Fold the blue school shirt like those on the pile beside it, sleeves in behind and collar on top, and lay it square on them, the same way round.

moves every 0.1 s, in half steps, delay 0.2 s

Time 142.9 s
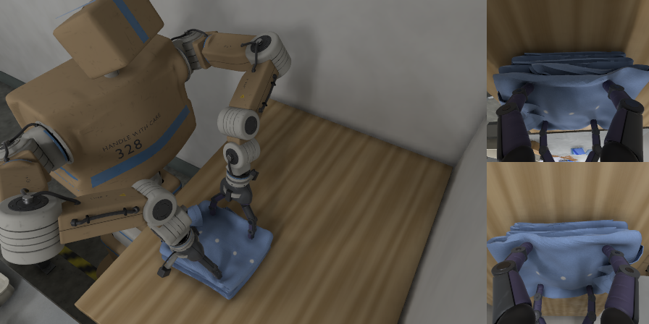C548 R466719365512598516418501558113t500435646i500565646e412628333 L487719393486597480582499442112t500565646i500436647e511631457

Lt500496501
R496502502500500502500i500499500
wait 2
Rt500505502
Ri500499501
R494502503
R492502505t500505501 L496500504
L494500505
R491502507i500499500 L493500507
R491502507 L491500507i500499501
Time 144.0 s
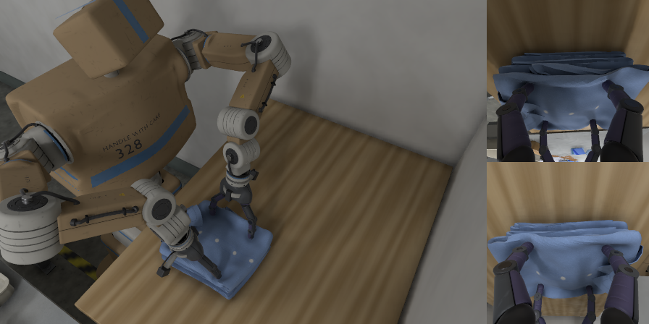C548 R466719365512598515419501558112t500435646i500564647e412628333 L487719394486597480582499442112t500564646i500436647e511631457

R491502507 L491500507
R492502505 L493500507t500497501
Li500499500
R494502505i500501500 Lt500495501i500504501
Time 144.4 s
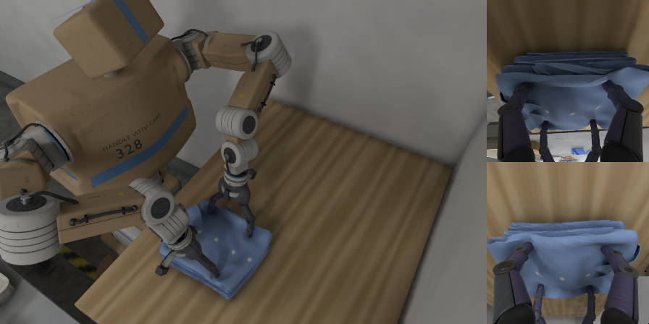C548 R465719366512598515419501558111t500436646i500563647e412627333 L486719394486597480582499442113t500564646i500435647e511630458

Lt500492501i500510501
Lt500489502i500514502
Rt500505500 Lt500491501
Ri500501499 Lt500494501i500505501
R496500502 L498498502t500498500i500501500
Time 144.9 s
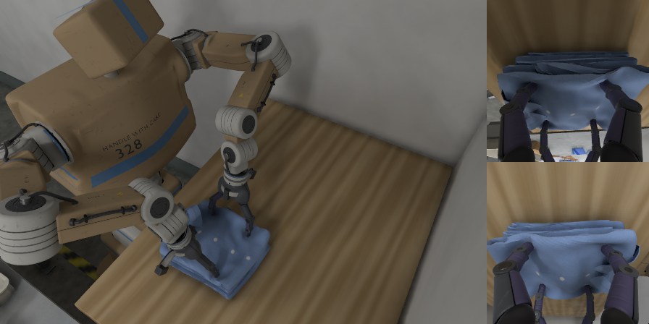C548 R465719366512598515419501558111t500436646i500563647e411627333 L486719394486597480582499442100t500560647i500443648e511630458

R496492502 L498492502i500499499
R496484504i500501500 L496486502e494488499
R496478504 L496478502i500499499
R496472504t500500501 L496472504t500499499
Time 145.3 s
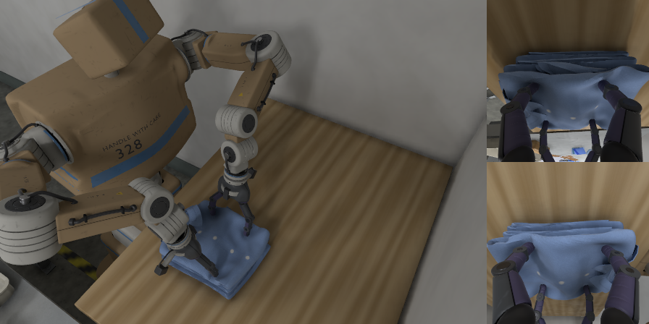C548 R465718366511598515418500558108t500439646i500564646e411627333 L486718394486597480582500442098t500558647i500443648e511629458

R496468502t500497500 L498468504t500506499i500494499
R498466500t500496499 L501468506t500508499i500493499
R498466498500500498500t500497499 L503466506
R498476498 L501476506
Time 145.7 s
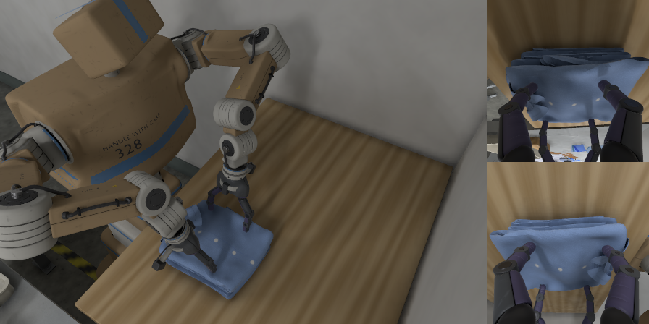C548 R464712366511598516419500558111t500437646i500565646e409623334 L485712395486597480582500442107t500562646i500439647e510625459

hold
R498498502
hold
hold
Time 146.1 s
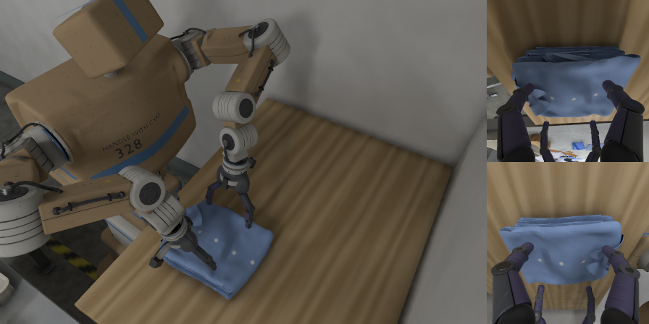C548 R464709365512598516418501558112t500436646i500565646e408622333 L486709395486597480582500442112t500565646i500436647e510624460

R496490500t500498500i500501500 L501492506t500501500i500498500
R494484497t500493501i500509500 L503484510498500500500t500510500i500490500
R491478493502500498500 L505478513i500490500
R491476491t500494500i500506500 L506476515498500500500t500506500
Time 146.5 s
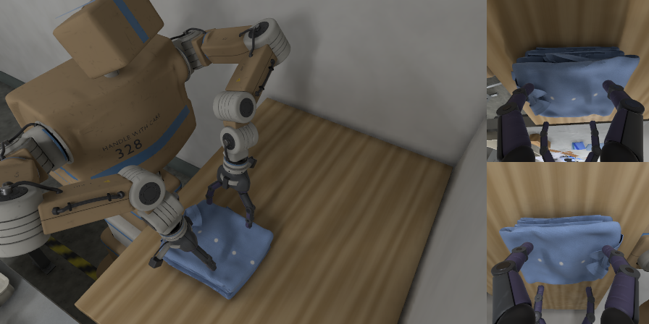C548 R464709365512598516418501558115t500434646i500566646e408622333 L486708396486597480582500442115t500566646i500435647e510623461

R491472487502500498500t500496499 L506472515498498500500
R489468487 L508468517
R489466487502498498500t500499500 L508466519498500500500
R487464487502498498500 L508466521498500500500
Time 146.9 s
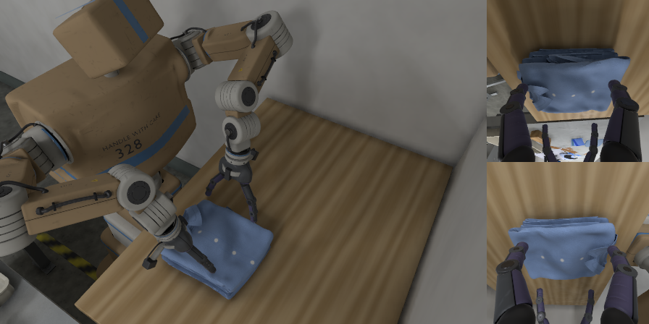C548 R462703362514598517419501558126t500426646i500574646e402620332 L488703399486597478582499443126t500575646i500426647e512620466

R486464485502500498500 L510464521496500500500
R486462485502500498500 L510464519
R488464485502500498500 L508464519498500500500
R488464485502500498500 L508466519498498500500
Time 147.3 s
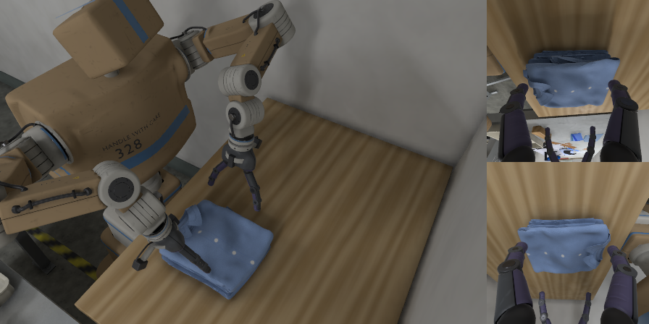C548 R459696359516597519418502557126t500426646i500574646e396617331 L490696402486596476582498443126t500574646i500426647e514616472

R486466485502498498500 L508466519
R489468487 L508468519498500502500
R489470489500500498500 L508470517498500502500
R491472491502500498500 L508474515498500500500
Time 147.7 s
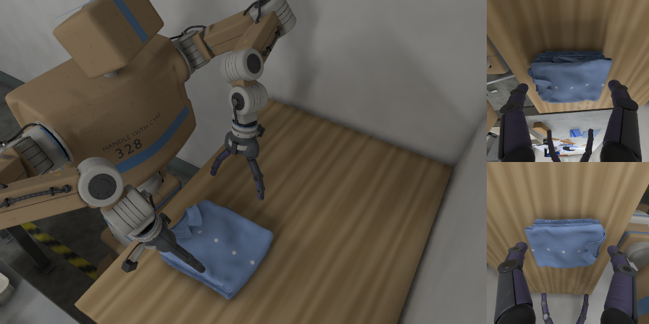C548 R457690356517596520418503557126t500426646i500574646e391616330 L491690405486596475583497444126t500574646i500426647e514614476

R491478493502500498500 L505478513498500500500
R493482493 L503482512
hold
R498494500 L500494504
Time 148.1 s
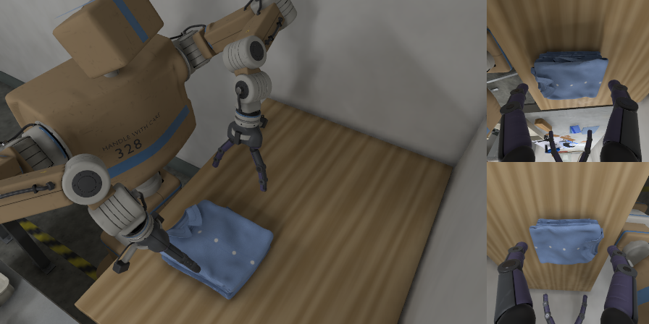C548 R455685353519596521418504557126t500426646i500574646e387614330 L493685408485595473583497444126t500574646i500426647e515612481

hold
L498498502
hold
hold
R500498504
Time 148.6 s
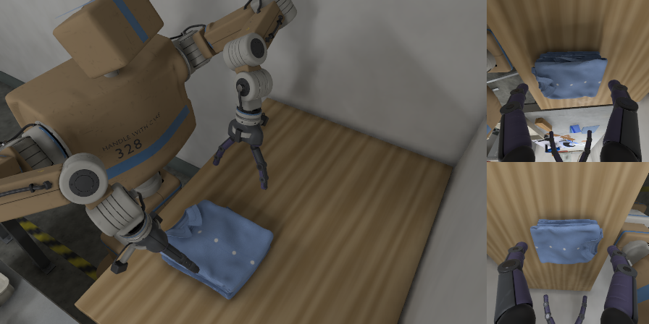C548 R455684353518596521418503557126t500426646i500574646e387614330 L493684408485595473583497444126t500574646i500426647e515612482

hold
hold
hold
hold
hold
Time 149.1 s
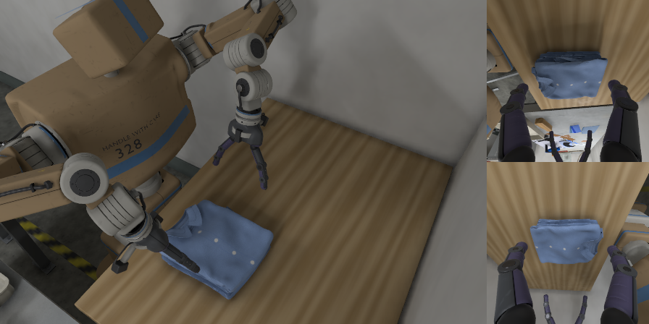C548 R455684353518596521418503557126t500426646i500574646e387614330 L493684408485595473583497444126t500574646i500426647e515612482

hold
hold
hold
hold
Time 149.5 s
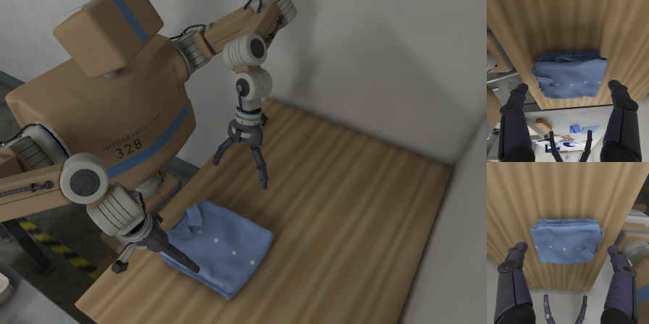C548 R455684353518596521418503557126t500426646i500574646e387614330 L493684408485595473583497444126t500574646i500426647e515612482

hold
hold
hold
hold
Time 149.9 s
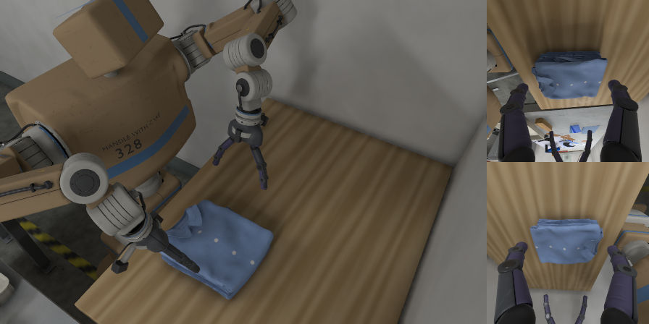C548 R455684353518596521418503557126t500426646i500574646e387614330 L493684408485595473583497444126t500574646i500426647e515612482

done
